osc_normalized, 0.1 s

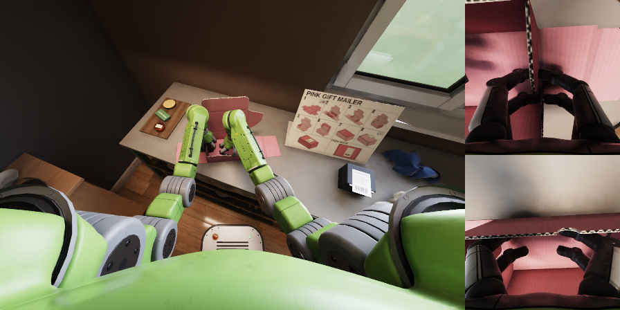R 513 -5 36, 0 0 -100, -6 100 0, 45, tips 18 -31 130, 18 31 130, -18 31 130, -18 -31 130. L 552 143 24, 0 0 -100, -2 100 0, 0, tips 19 -1 136, 18 -15 142, -18 -8 123, -18 9 123. Base. Head 0 60. Camera 99 0 743, 50 0 -87, 0 -100 0

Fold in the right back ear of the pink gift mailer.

[-0.025, 0.005, -0.003, 0.007, 0.007, -0.020, 0.27, 0.000, 0.000, 0.000, 0.000, 0.000, 0.000, 0.000, 0.000, 0.000, 0.000, 0.000, 0.000, -0.001, 0.004, -0.006, -0.002, -0.009, -0.006, 1.00, 0.000, 0.000, 0.000, 0.000, 0.000, 0.000, 0.000, 0.000, 0.000, 0.000, 0.000, 0.000, 0.000, 0.000, 0.000, 0.000, 0.000]
